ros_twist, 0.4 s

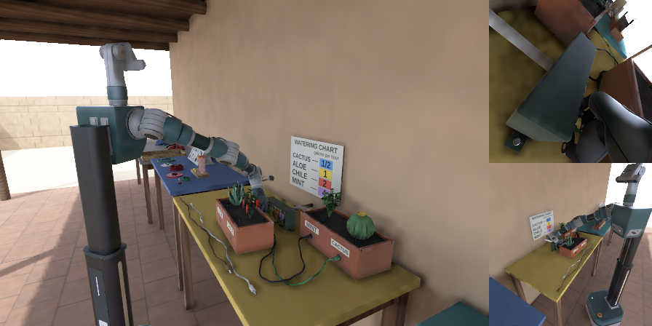R 513 -457 29, 2 13 -99, -72 -68 -10, 1, tips 17 35 106, 19 58 107, 7 45 62, -10 43 56, -22 42 51. Base. Camera -773 -872 626, 91 36 -23, 37 -93 -1

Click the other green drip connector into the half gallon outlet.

twist: {linear: {x: -0.003, y: -0.002, z: 0.011}, angular: {x: 0.00, y: 0.00, z: 0.00}}
gripper: {position: 0.000}
thumb: {thumb_x: 0.000, thumb_y: 0.000, thumb_z: 0.000}
index: {index_x: 0.000, index_y: 0.000, index_z: 0.000}
middle: {middle_x: 0.000, middle_y: 0.000, middle_z: 0.000}
ring: {ring_x: 0.000, ring_y: 0.000, ring_z: 0.000}
little: {little_x: 0.000, little_y: 0.000, little_z: 0.000}
cmd_vel: {linear: {x: 0.000, y: 0.000}, angular: {z: 0.002}}
